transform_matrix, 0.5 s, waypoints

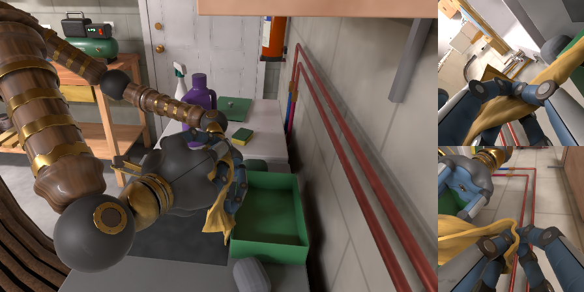R 892 -20 318, 24 95 -19, 72 -5 69, 0, tips 0 -6 182, 15 5 180, 4 13 182, -11 1 182. L 899 -6 160, 32 -91 -27, -9 25 -96, 3, tips 0 11 179, 11 3 179, -5 -11 179, -15 -3 180. Base. Camera 1006 -459 610, -21 82 -52, 97 25 0
right matrix: -0.649 0.721 0.243 0.892 0.303 -0.047 0.952 -0.020 0.698 0.691 -0.188 0.318; gripper: 0.000; thumb: 0.000 -0.006 0.182; index: 0.015 0.005 0.180; middle: 0.004 0.013 0.182; ring: -0.011 0.001 0.182
left matrix: -0.943 -0.093 0.320 0.899 -0.333 0.251 -0.909 -0.006 0.004 -0.963 -0.268 0.160; gripper: 0.003; thumb: 0.000 0.011 0.179; index: 0.011 0.003 0.179; middle: -0.005 -0.011 0.179; ring: -0.015 -0.003 0.180
base: 0.000 0.000 0.000

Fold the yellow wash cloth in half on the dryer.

right matrix: -0.655 0.715 0.245 0.891 0.299 -0.053 0.953 -0.021 0.694 0.697 -0.180 0.327; thumb: 0.000 0.026 0.160; index: -0.025 0.000 0.149; middle: 0.000 -0.031 0.146; ring: 0.033 0.000 0.146
left matrix: -0.943 -0.076 0.323 0.899 -0.331 0.258 -0.908 -0.007 -0.015 -0.963 -0.268 0.170; gripper: 0.000; thumb: 0.000 -0.017 0.160; index: -0.026 0.000 0.149; middle: 0.000 0.028 0.149; ring: 0.027 0.000 0.148
base: 0.000 0.000 -0.001
